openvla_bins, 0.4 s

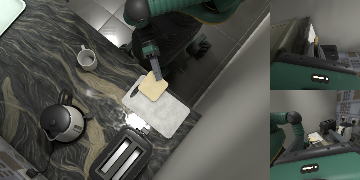R -197 -363 1093, 52 85 4, -84 52 -16, 110. L 108 -56 1342, 28 96 0, -33 10 -94, 10. Base. Camera 1359, 0 -20 -98

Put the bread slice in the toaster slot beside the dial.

128 128 128 128 128 128 255 109 149 72 132 169 158 16 128 128 128
